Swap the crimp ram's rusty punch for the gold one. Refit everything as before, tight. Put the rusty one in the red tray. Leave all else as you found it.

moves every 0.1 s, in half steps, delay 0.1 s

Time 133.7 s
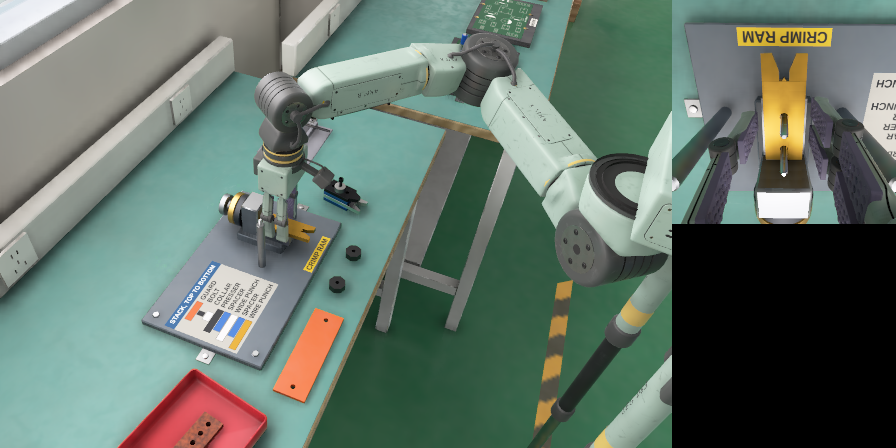C546 R487685431500600500463500407045e570627469

R500478500
R500462500
R500448500
R500438500
R502432502
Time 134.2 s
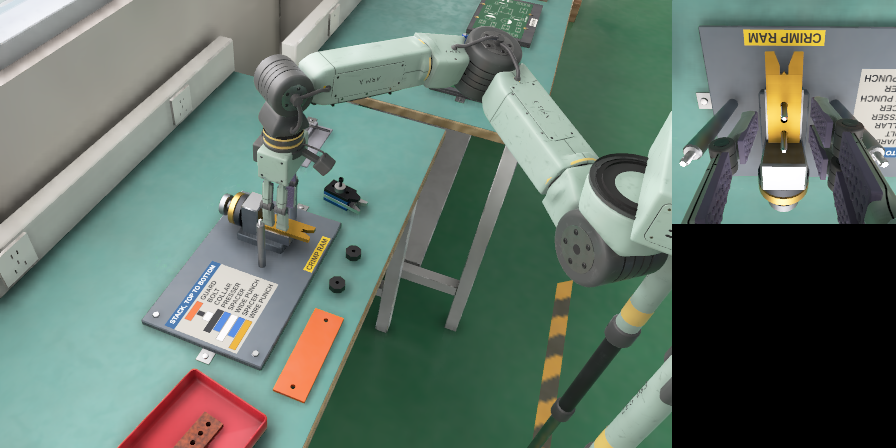C546 R488674431499600500463500407045e570622467

R516438518500504498500
R532446539500508498504
R556464568500512500500
R574484590500514500500
R583512598500516500500
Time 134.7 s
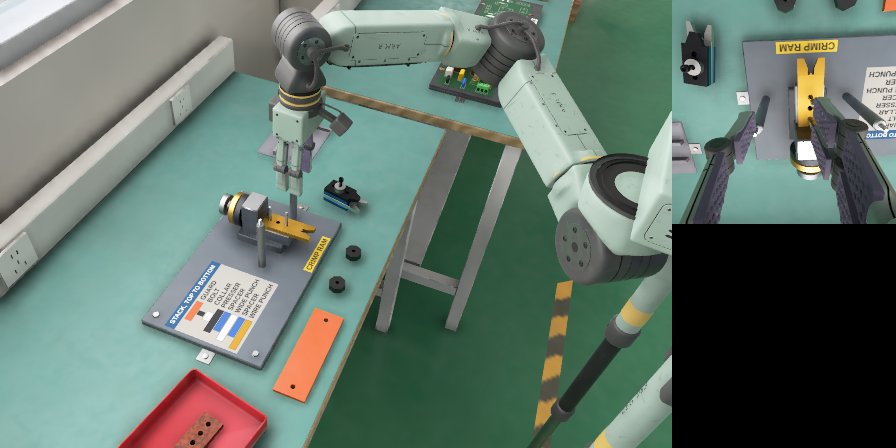C546 R498663444500600500456500410049e583618470

R576534588500514500500
R565562577500514498500
R551578563500514498500
R537574544500510498500
R523550526502506500500
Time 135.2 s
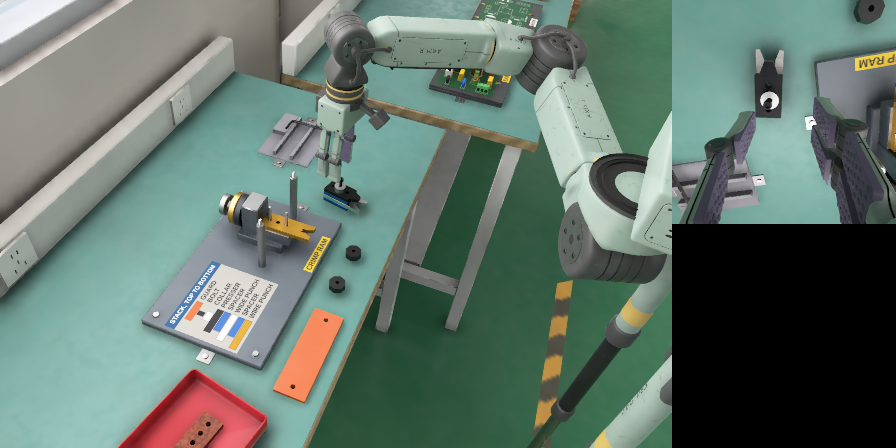C546 R513677462500600500446500416049e602627475

R511524511
R502508504500502500500
hold
hold
R500510500
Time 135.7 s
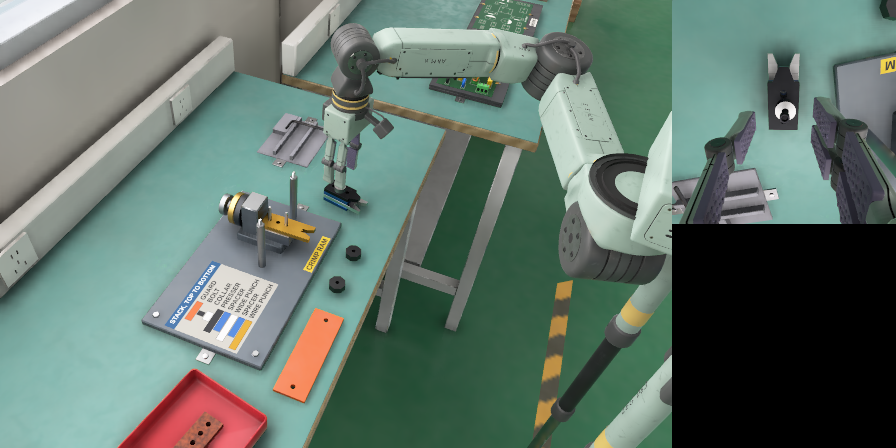C546 R515680463500600500444500417049e604629476

R500524500
R500548500
R500562500
R502564500
R502552500
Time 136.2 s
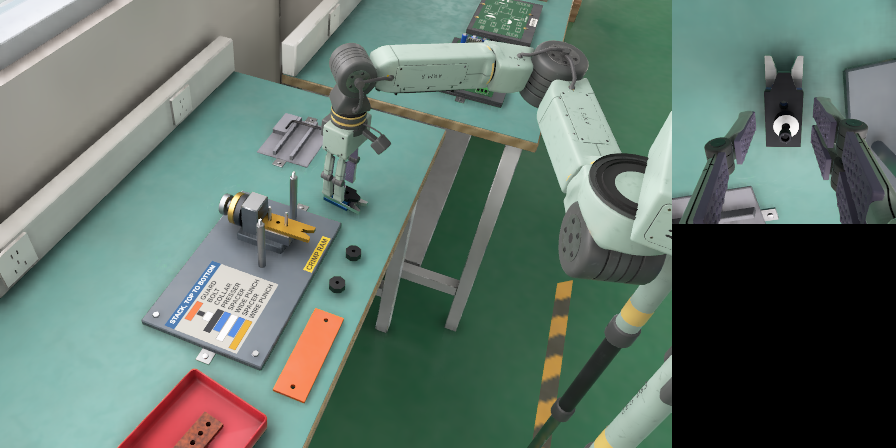C546 R515691463500600500444500417049e604633476

R500534500
R500520500
R500508500
hold
R500500500
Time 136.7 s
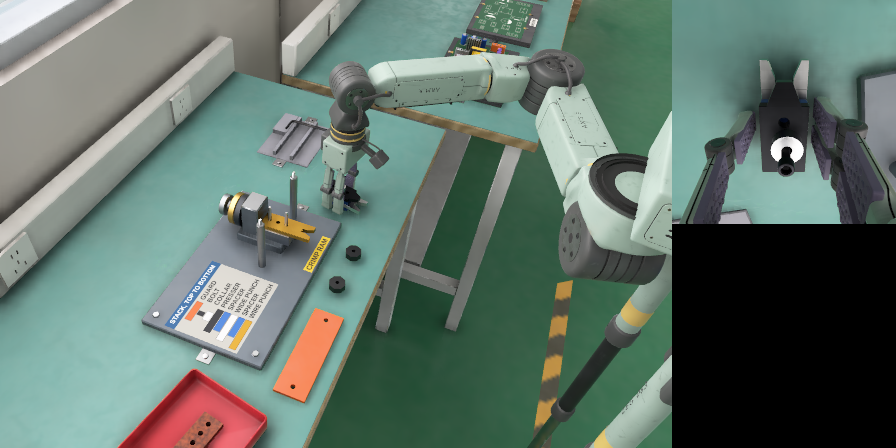C546 R515697463500600500444500417049e604637477

R500500500500500500476
hold
hold
hold
hold
hold
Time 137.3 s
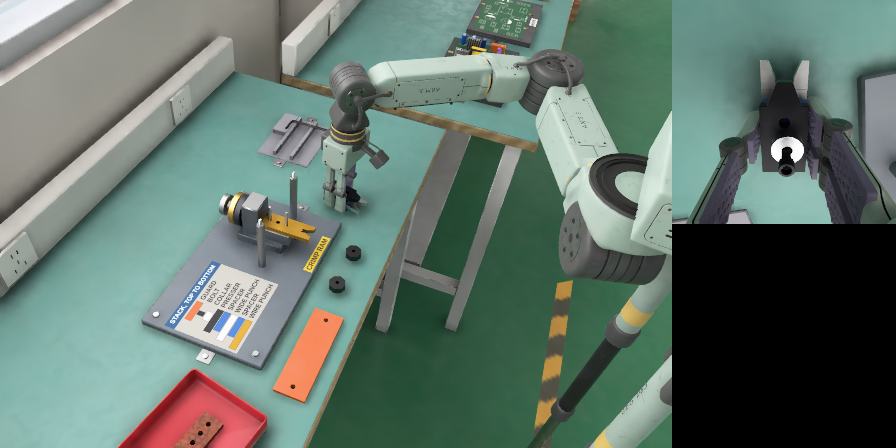C546 R515697463500600500444500417034e604637477

hold
hold
hold
hold
R500492500
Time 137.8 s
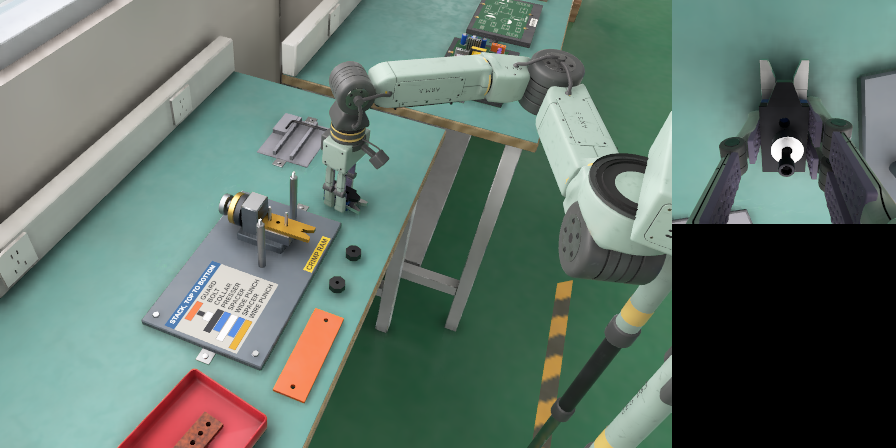C546 R515697463500600500444500417033e604637477

R500482500
R500464500
R500450500
R498440498
R498436496
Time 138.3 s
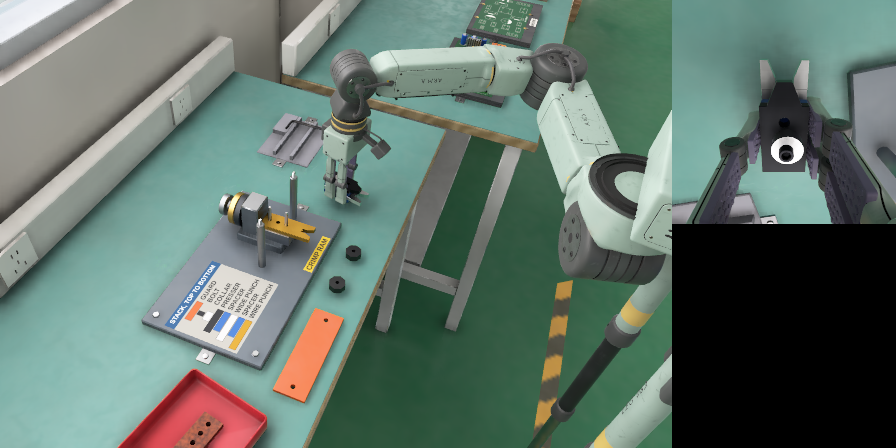C546 R515690463500600500444500417033e604634476

R489426489502498500500
R480414478502494500500
R466400462500488500500
R452390447500486500500
R436410429500484500500
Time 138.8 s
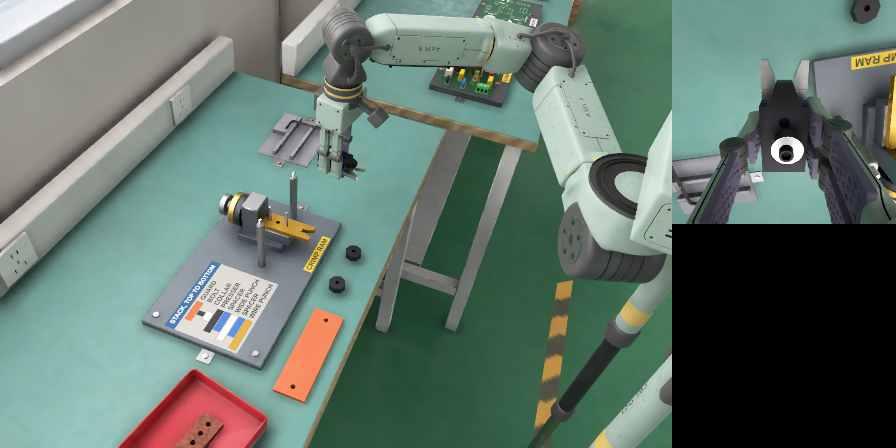C546 R508666456500600500450500413033e595621473

R424442416500484500500
R413476407500484500500
R416500409500486500500
R436514429500490500500
R459516454500494502500
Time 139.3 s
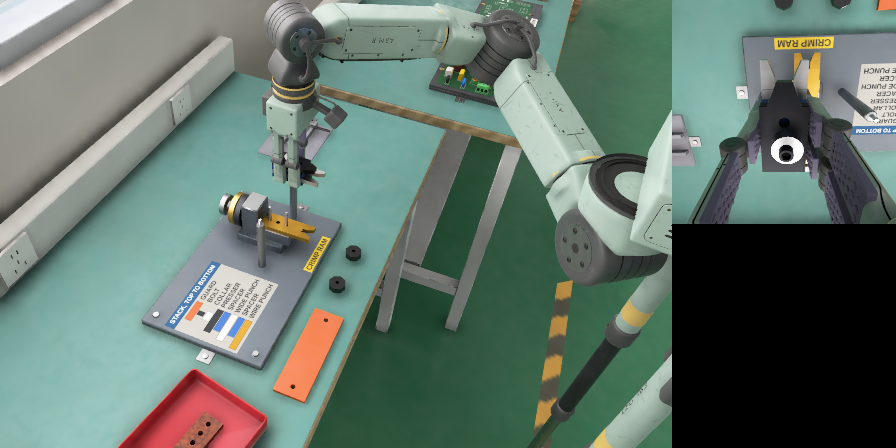C546 R488661434501600500462501408033e571616466

R481510478
hold
R500498500
hold
hold
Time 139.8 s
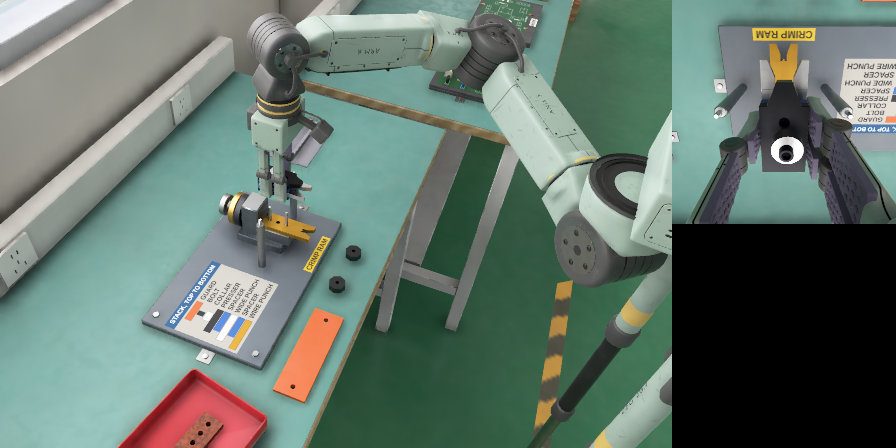C546 R486662432500600500462500407033e568617465

R500504500
R502512500500498500500
R502526500e502508504
R500534502e505512506
R500538502e503516506
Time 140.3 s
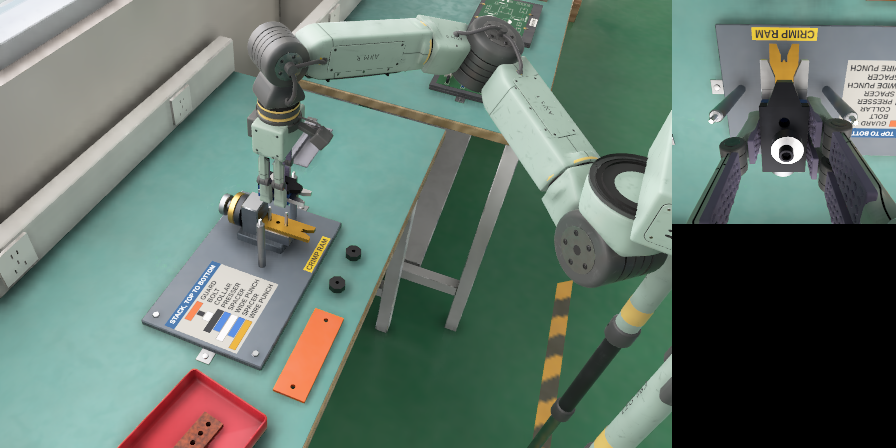C546 R486668432500600500463500407033e569619466

R502536500e503516506
R502532500
R500526500
R500524500
R500526500
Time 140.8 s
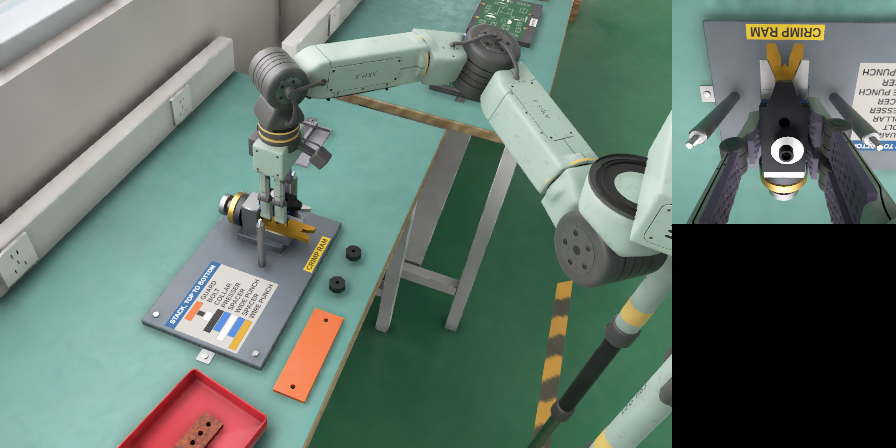C546 R486677432500600500463500407033e569623467

R500524500
R500522500
R500516500
R500510500
hold
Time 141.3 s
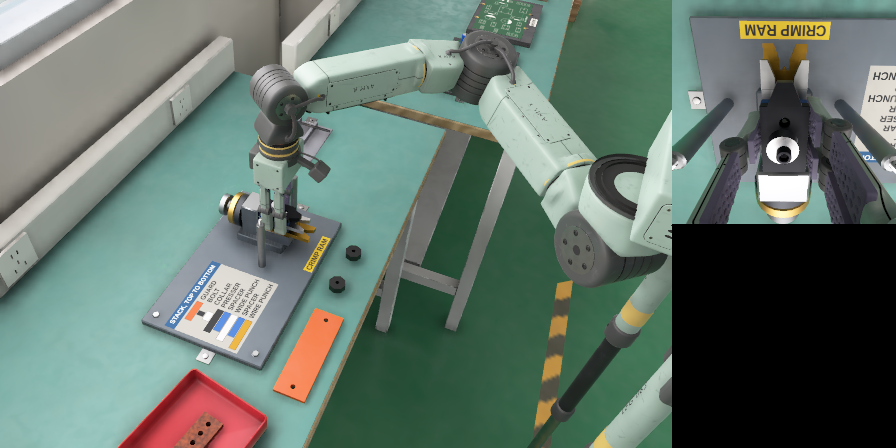C546 R486682432500600500463500407033e569626468

hold
R500502500500500500512
hold
hold
hold
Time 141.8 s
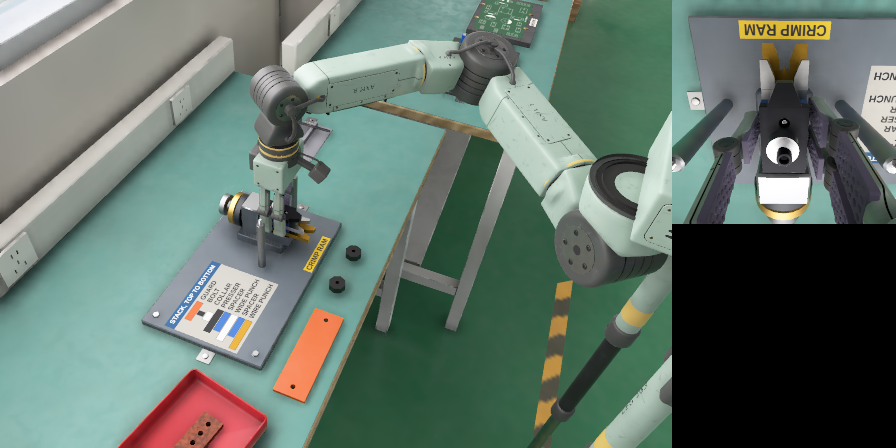C546 R486683432500600500463500407045e569626468

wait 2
R502496500
R500488500
R500476500
R500462500
R498454500500488500500
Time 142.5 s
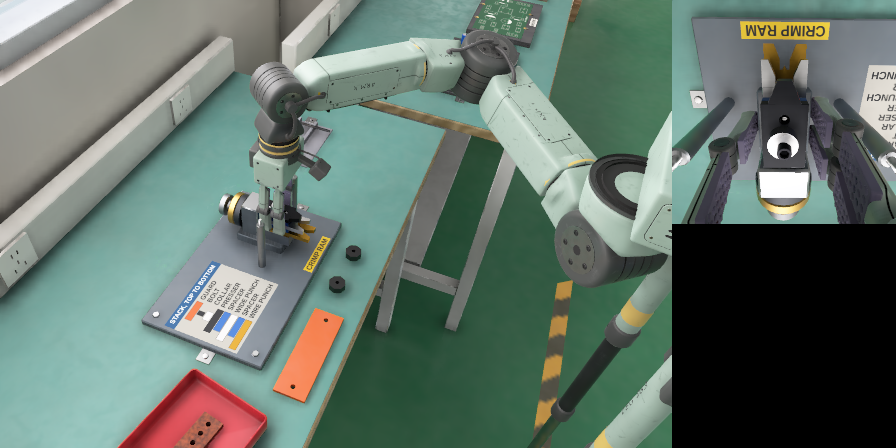C546 R486680432500600500463500407045e569625468

R496458500500468500500
R494472499500446500479
R492486499500428500500
R490494499500428500500
R492500499500444500500
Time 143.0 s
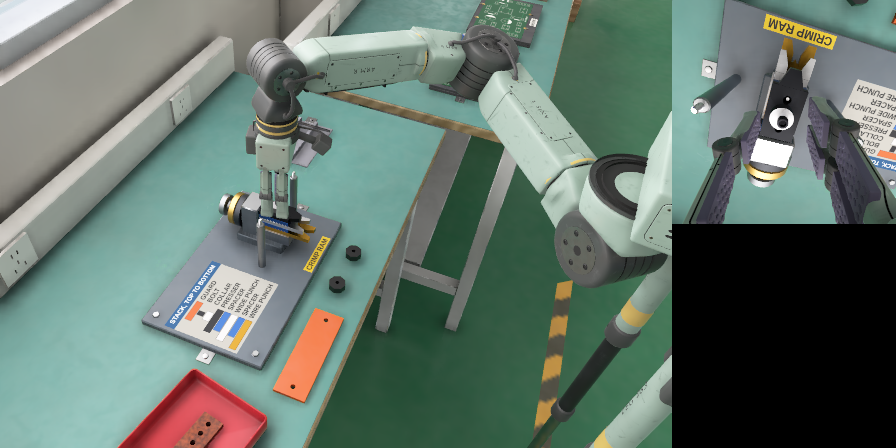C546 R485672432500600500503500400034e567624466

R496500500500466500477
hold
hold
hold
R500500500502500500500
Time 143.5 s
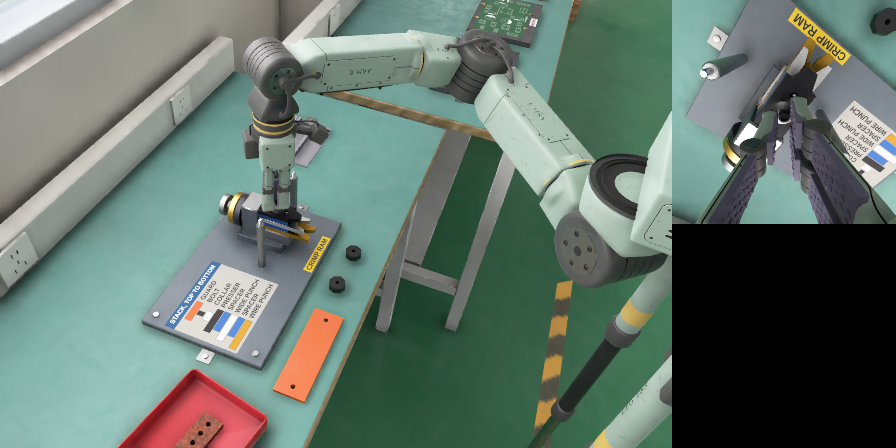C546 R484672432500600500524500403009e566625466

hold
R500500500500500500497
R500502500
R498502502500526500500
R498502504500574500500
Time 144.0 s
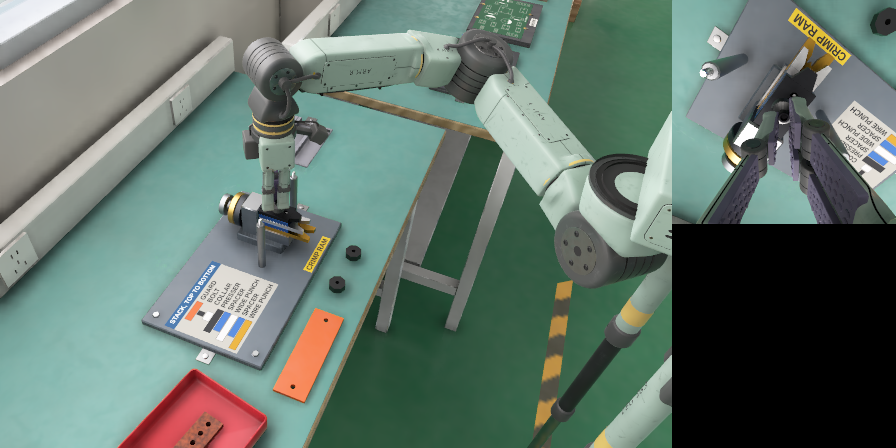C546 R484672432500600500523500403008e566624466

R501502506500612500500
R501502508500624500500
R503502508500626500500
R505502506500624500500
R505502506500626500500
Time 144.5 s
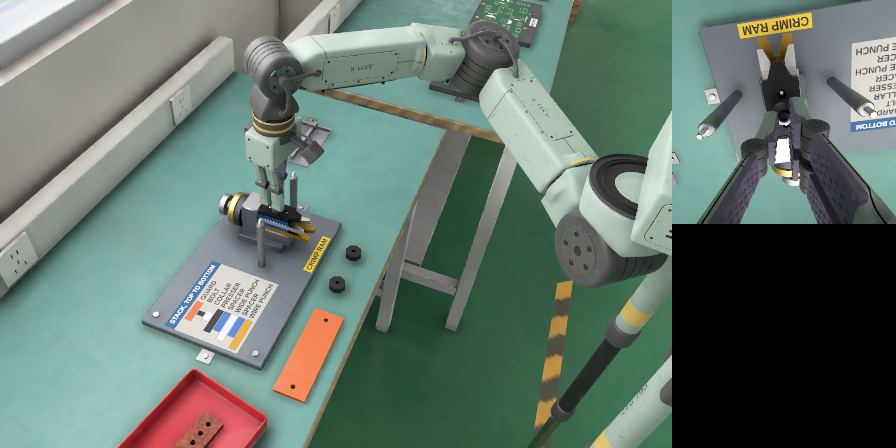C546 R484672433500600500441500420008e568620466

R506502503500626500500e513466495
R506502503500624500500
R506502501500624500500e508488499
R506502499500624500500e506498501
R506502499500624500500e504498502
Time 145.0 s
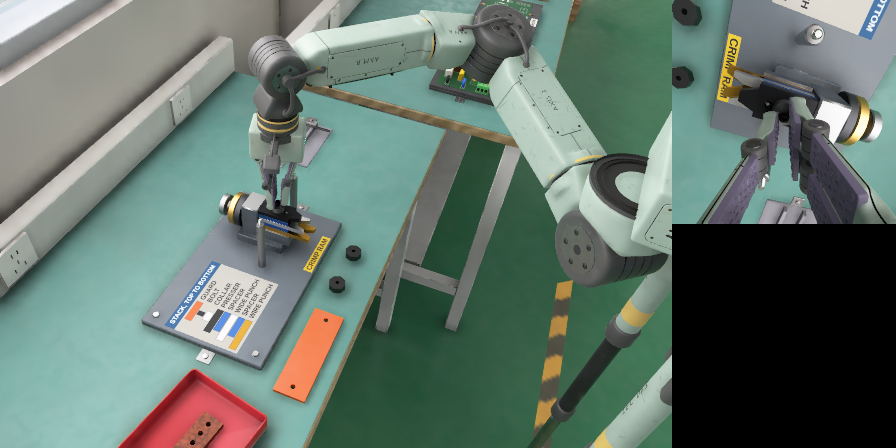C546 R486672434500600500404500528008e571614465

R506502497500626500500e502502502
R506502495500626500500
R504502496500626500500e500506502
R503502494500626498500
R501502494500624498500e496504500
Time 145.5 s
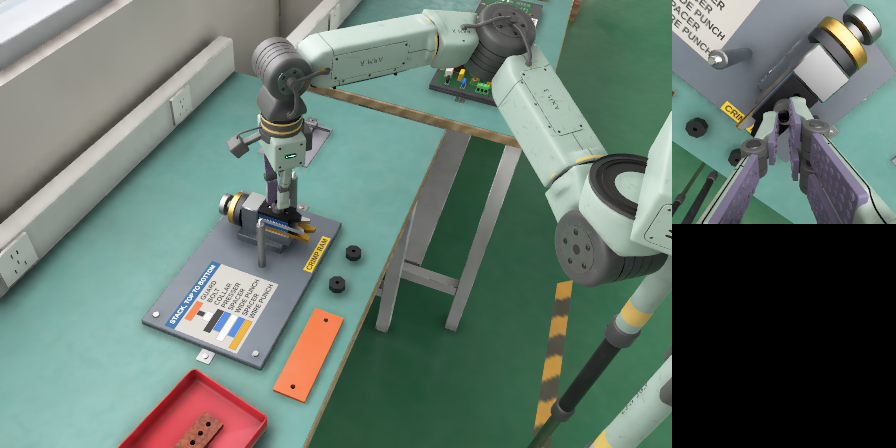C546 R487672432500600500483500598008e571613465

R499502494500624500500e496506500
R499502494500624500500e496504500
R497502494500624500500e496506500
R496502496500624500500
R496500496498628500500e494504499
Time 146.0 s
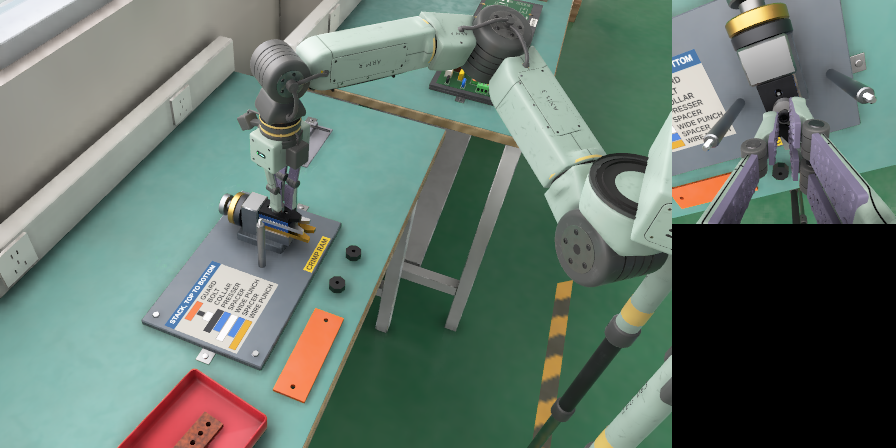C546 R486672431500600500580500560008e570614464

R494500499498624500500e492506499
R494498499498624500500
R494498501500626500500
R494498503500624500500
R496496502500600500500
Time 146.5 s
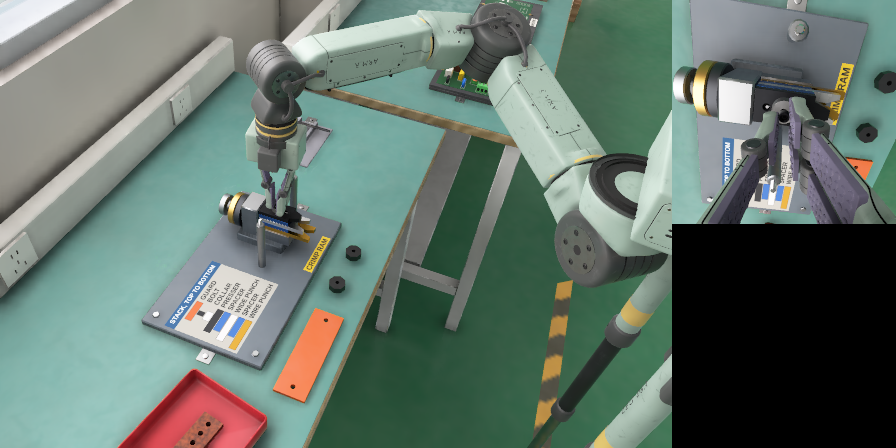C546 R485672431500600500590500455008e569610462

R498496502500554500500
hold
hold
hold
hold
R500496500
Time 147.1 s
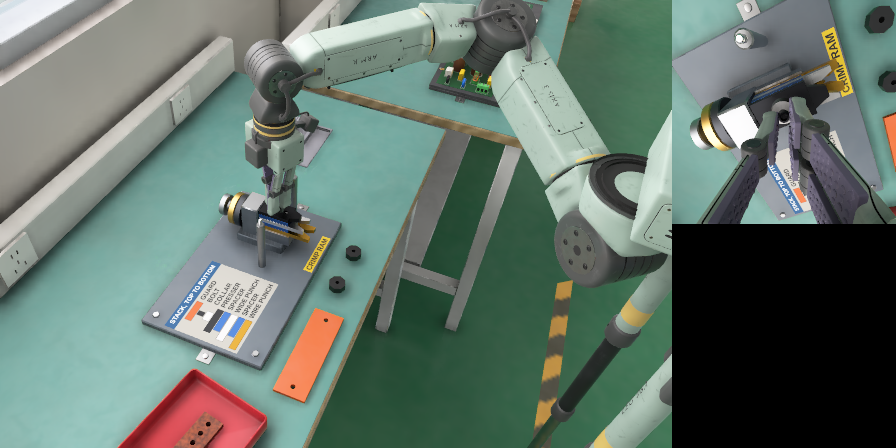C546 R484672431500600500569500428008e569608462

R500494500
R500492500
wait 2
R500492500500496500509
R502492500500486500500
R504494498500448500500e499518508
R506502497500408500500
R506504497500384500500
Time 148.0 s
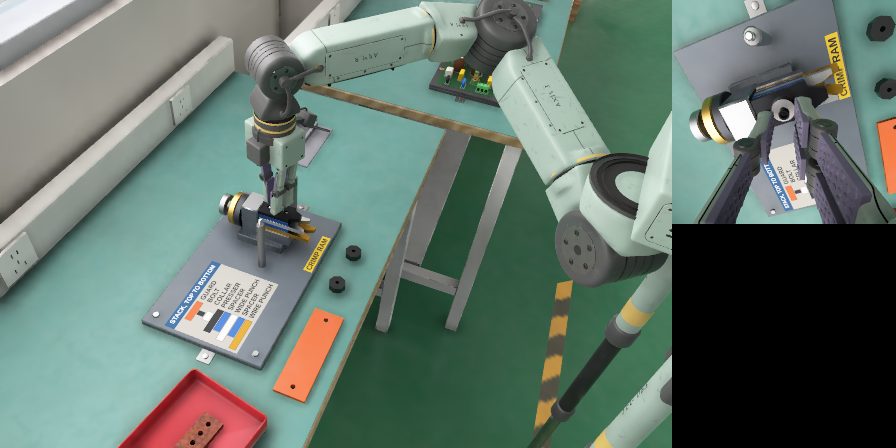C546 R485671431500600500584500446017e569611463

R508502499502378500500
R508500499502378500500
R506502501500378498500
R504500504500380498500
R504502504500380500500e499534510
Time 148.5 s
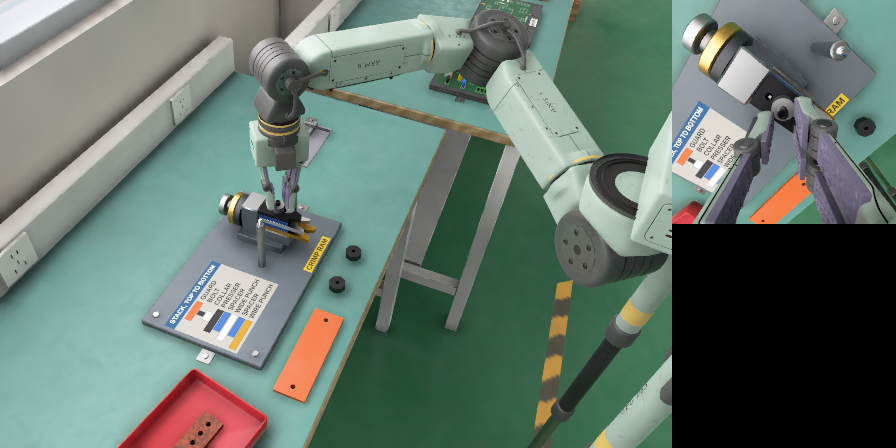C546 R486671431500600500588500548017e569618466

R505500506500380500500
R505502506500380500500
R501500506500378500500
R501500506500378500500
R499500506500378500500
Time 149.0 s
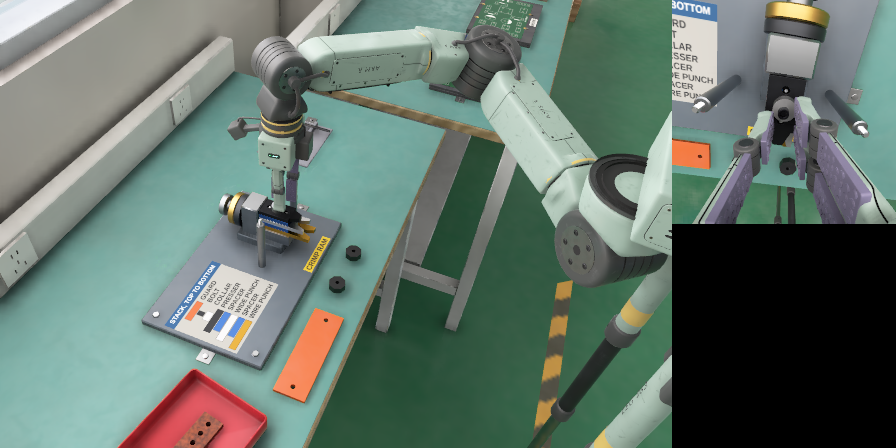C546 R487671432500600500502500600017e569625467

R499500508502376500500e502496500
R497500506502376500500e502494500
R494500505500378500500
R494502503500380500500
R494502503500378500500e500494498
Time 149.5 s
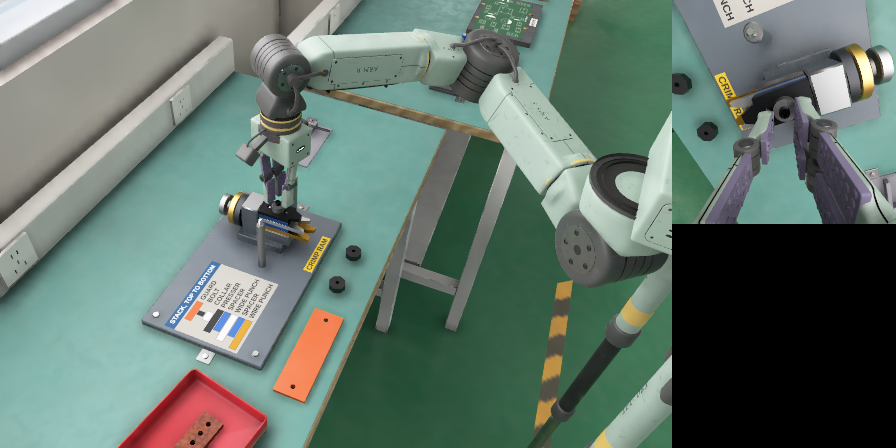C546 R486671434500600500413500549017e568627468

R494498501500378500500
R492498499500380500500
R494502497500380500500
R494502497500386500489e498488496
R496498498500418500500
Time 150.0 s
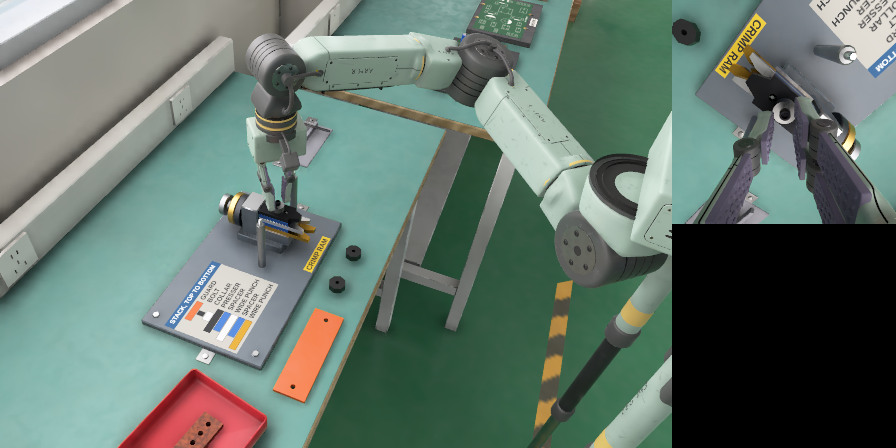C546 R485671434500600500415500448017e567627467

R498498500500466500500e504482498
R502502502500536500500
R506502503500592500500
R508502503500622500500
R508502503500626500500
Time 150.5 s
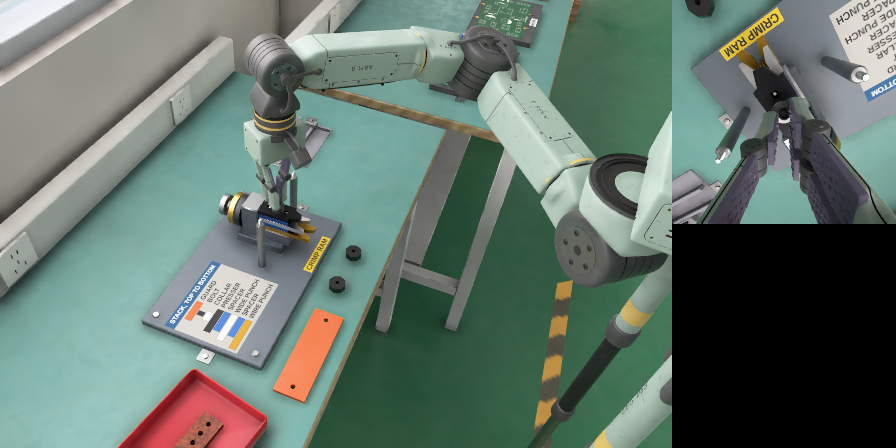C546 R485671434500600500408500461009e568622467

R508502501500626500500
R508502499500626498500
R508502497500626498500
R508502497500624498500
R506502495500624500500e504484496
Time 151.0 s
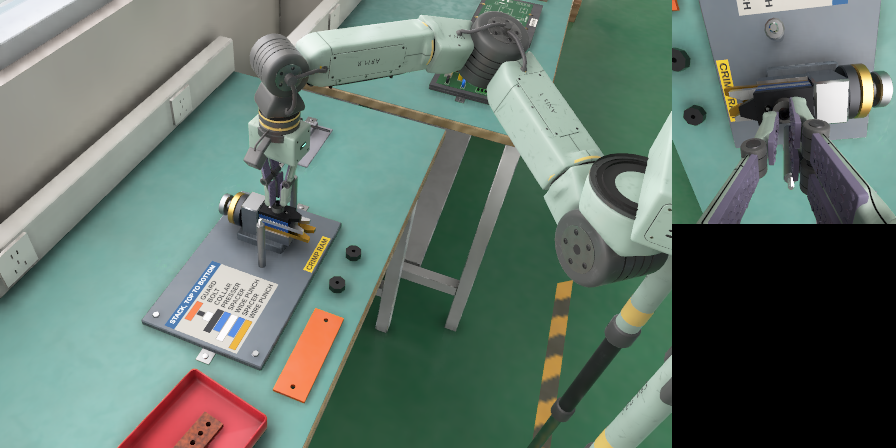C546 R486671433500600500424500565008e571614465

R506502495500624500500e502494498
R503502494500626500500e500500500
R501502494500626498500e496504500
R499500494500624498500
R499500494500624500500e494504499
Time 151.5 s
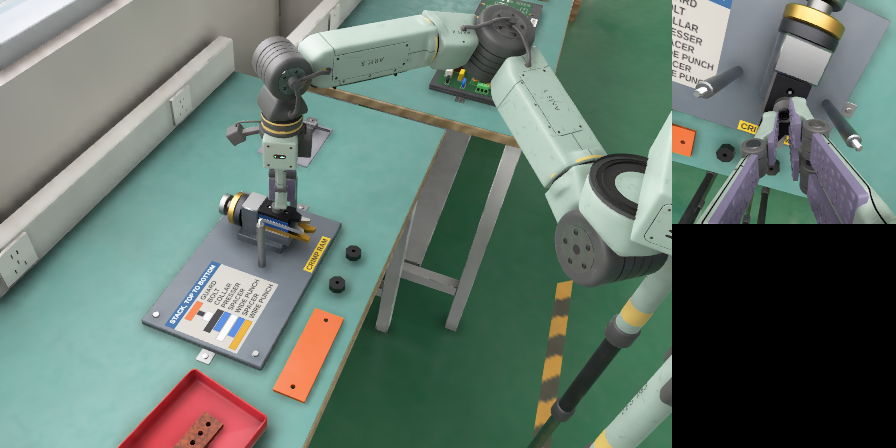C546 R487671432500600500524500597008e571613465

R498502496500626500500
R496500496498628500500e494508501
R496502498500628500500e492506499
R494502499500624500500
R494500501500626500500e494504499
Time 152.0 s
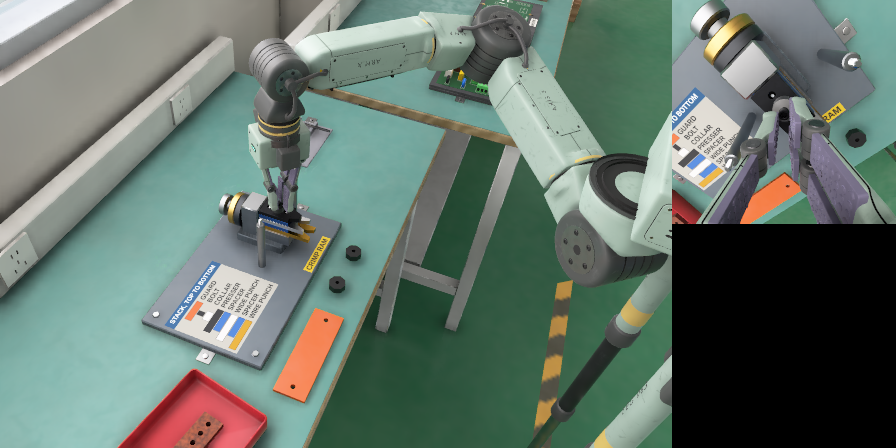C546 R486671431500600500594500533008e570614464

R494500503498626500500
R494500505498626500500e497490494
R496502504500620500500
R498502504500578498500
hold
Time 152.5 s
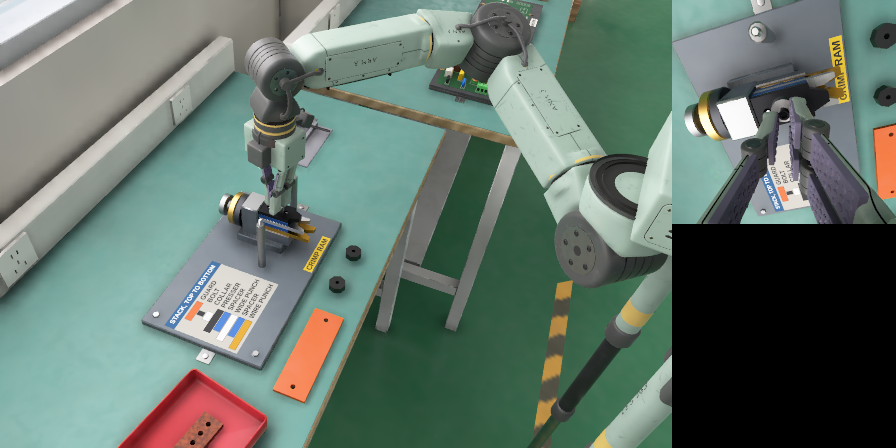C546 R484671431500600500567500426008e569610463

hold
hold
R500500500502496500509
R500500500500486500500
R502500498500446500500
